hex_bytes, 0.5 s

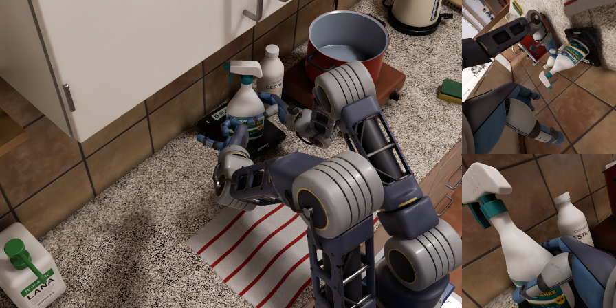R 60 1148 1096, -97 23 1, 1 -2 100, 81, tips 13 -9 104, 18 88 105, 3 88 105, -11 88 102. L -26 957 851, -67 20 72, -74 -2 -68, 50, tips 13 4 104, 13 -79 107, 5 -36 62, -8 -34 55. Camera 2151, 0 78 63, 100 -1 0

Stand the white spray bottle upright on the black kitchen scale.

8B07633758008008000008008008008008008008008008008008008008008028007FF800800623800800800800800800800800800800800800
